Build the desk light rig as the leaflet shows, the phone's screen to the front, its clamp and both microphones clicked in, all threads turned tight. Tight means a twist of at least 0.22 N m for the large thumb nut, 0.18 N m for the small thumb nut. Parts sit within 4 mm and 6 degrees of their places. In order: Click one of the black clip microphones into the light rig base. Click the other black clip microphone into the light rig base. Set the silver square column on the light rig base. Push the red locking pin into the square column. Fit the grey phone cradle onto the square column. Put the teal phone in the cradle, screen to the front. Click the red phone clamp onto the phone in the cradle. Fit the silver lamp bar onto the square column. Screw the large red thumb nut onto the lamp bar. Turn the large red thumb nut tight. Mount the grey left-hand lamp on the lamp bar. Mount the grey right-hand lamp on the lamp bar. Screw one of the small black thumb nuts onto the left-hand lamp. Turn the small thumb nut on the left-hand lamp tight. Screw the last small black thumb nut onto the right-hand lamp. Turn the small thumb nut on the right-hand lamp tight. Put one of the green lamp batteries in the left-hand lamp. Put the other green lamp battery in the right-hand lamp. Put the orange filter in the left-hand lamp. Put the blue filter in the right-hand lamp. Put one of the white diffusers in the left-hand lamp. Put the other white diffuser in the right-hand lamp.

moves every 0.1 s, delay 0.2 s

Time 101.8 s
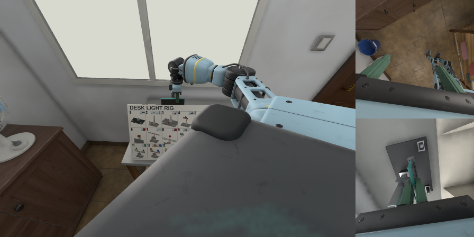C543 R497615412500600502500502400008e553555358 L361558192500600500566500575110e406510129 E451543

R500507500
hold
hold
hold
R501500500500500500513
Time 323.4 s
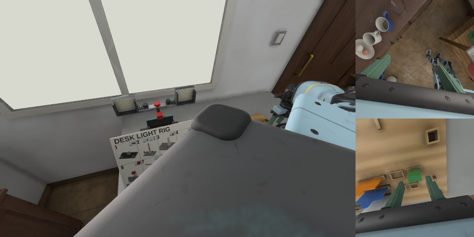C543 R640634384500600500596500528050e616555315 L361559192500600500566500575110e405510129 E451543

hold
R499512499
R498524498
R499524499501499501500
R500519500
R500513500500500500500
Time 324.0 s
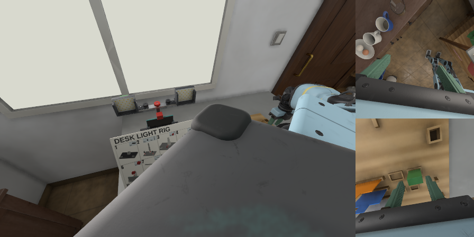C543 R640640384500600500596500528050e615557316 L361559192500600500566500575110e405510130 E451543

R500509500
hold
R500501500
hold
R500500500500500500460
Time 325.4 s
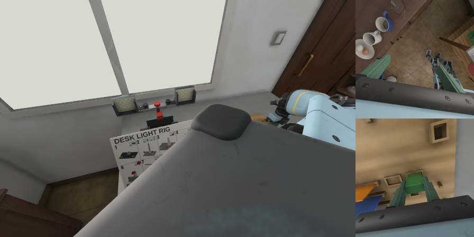C543 R640646384499600501596500528037e614560318 L361559192500600500566500575110e405510129 E451543

R475465504e509482487
R463469506e506484491
R458471508e504486495
R457473508
R457472508
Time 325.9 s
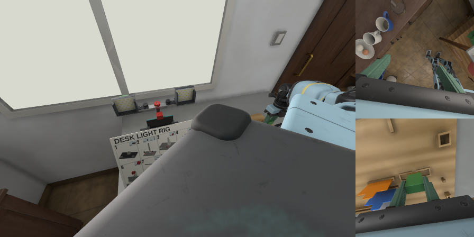C543 R629633386500600501596500528037e617552313 L361558192500600500566500575110e405510130 E451543

R458472507
R457472508
R456472508e495498509
R457472508e494500511
R458472508e492499514
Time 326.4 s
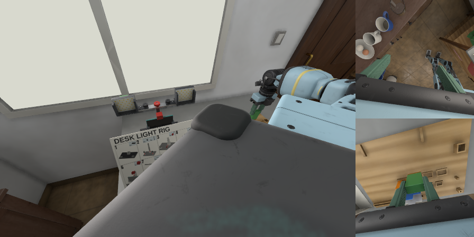C543 R606617390500600501596500528037e617546314 L360559192500600500566500575110e405510130 E451543

R457472508e490498517
R457473508e488499519
R458472508e486500521
R458473508
R457473508
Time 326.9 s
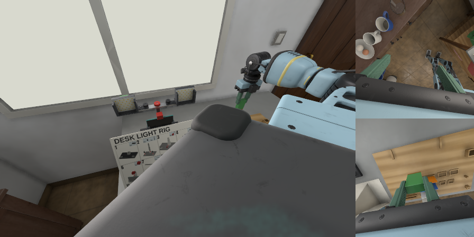C543 R582601393500600500596500529037e612546322 L361558192500600500566500575110e405510129 E451543

R457472508
R457472508
R457472508
R458472508
R458472508
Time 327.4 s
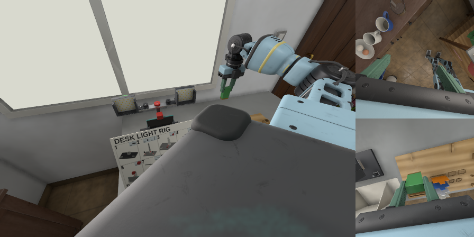C543 R558586397500600500596500529037e602545334 L361558192500600500566500575110e406510129 E451543

R457472508
R457473508
R456476508e461491521
R454480508
R452488508500500499500
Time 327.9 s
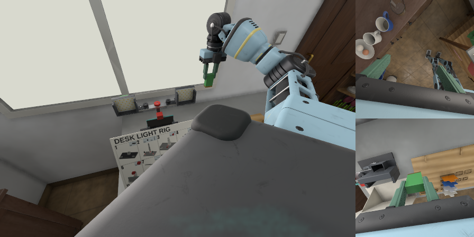C543 R535570401500600500596500529037e583544348 L361558192500600500566500575110e406510129 E451543

R451499509
R457509508500500500500
R466517506
R481521504
R494521501
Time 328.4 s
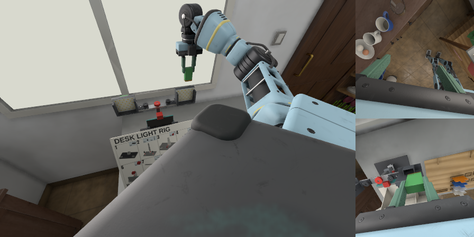C543 R509566406501600499596500529037e561541356 L361559192500600500566500575110e406510129 E451543

R500517500
R501511500
R500505500
hold
hold
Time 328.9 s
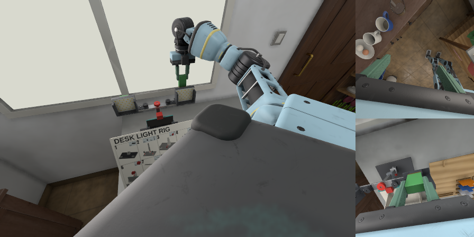C543 R504576407500600499596500529037e558544357 L361558192500600500566500575110e405510129 E451543

hold
R503502494501500500500
R505504488502501501500
R505506488
R503508491
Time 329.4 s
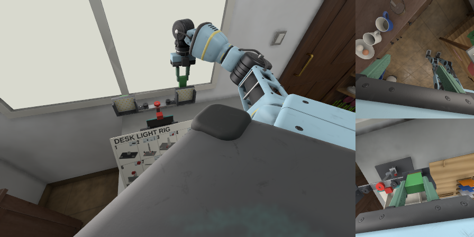C543 R504577405500600501596500528037e560544357 L361559192500600500566500575110e406510129 E451543

R501508495500500500500
R500507499
R500507501
R500505500
R500502500
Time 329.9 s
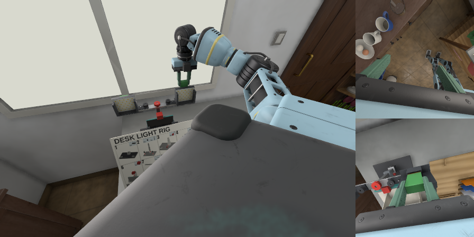C543 R506581402500600501596500528037e565546356 L361559192500600500566500575110e405510129 E451543

hold
R500500500
hold
R500501500
R500508500
R500515500
R500516500
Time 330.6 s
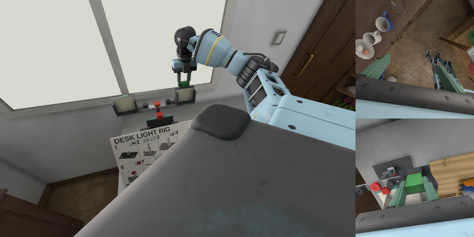C543 R506583402499600502596500528037e566547355 L361559192500600500566500575110e405510129 E451543

R500513500
R500509500
R500506500
R500503500
hold
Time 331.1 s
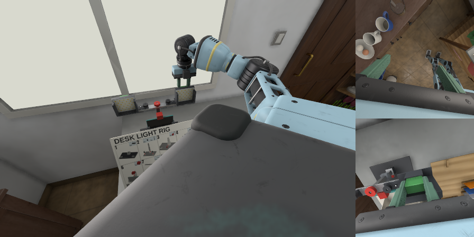C543 R506590402500600501596500528037e567549355 L361559192500600500566500575110e405510129 E451543

hold
R500501500500500500513
hold
hold
hold
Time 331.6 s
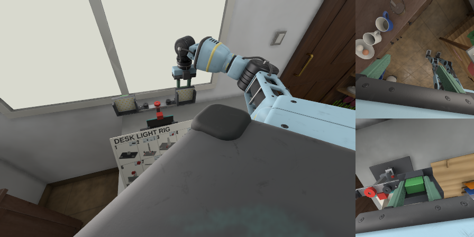C543 R506591402499600502596500528049e567549355 L361559192500600500566500575110e405510129 E451543

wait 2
R500482500
R502466499500499500500
R512470496500494500500
R525485492500488500500
R534495490500484500500
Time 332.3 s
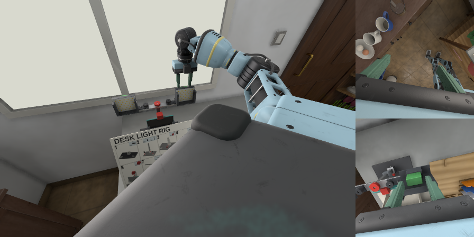C543 R507582402499600502596500529050e566547355 L361559192500600500566500575110e405510129 E451543

R537500489499483500500
R537504488499483499500
R537508488500482499480
R537514488499482500500
R538520489499482500500
